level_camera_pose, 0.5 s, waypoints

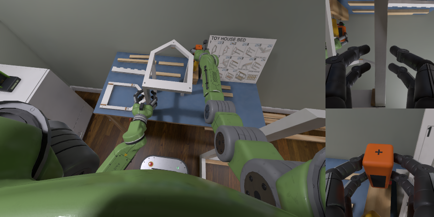R 239 626 735, -1 47 88, 100 0 1, 37, tips 19 -26 146, 18 27 147, -18 25 147, -18 -28 147. L -80 571 357, 11 26 96, -99 -2 12, 34, tips 18 25 146, 18 -25 147, -18 -25 146, -18 25 146. Base. Camera 813, 0 90 44, 100 0 0
R560656434499547588600500501037t500500500i500500500m500500500r500500500 L480643339511526596401498512034t500500500i500500500m500500500r500500500 B500500500

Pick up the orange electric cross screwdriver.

R560656434499547588600500501020t500540477i500445462m500448464r500555464 L480643339511526596401498512033i500499499
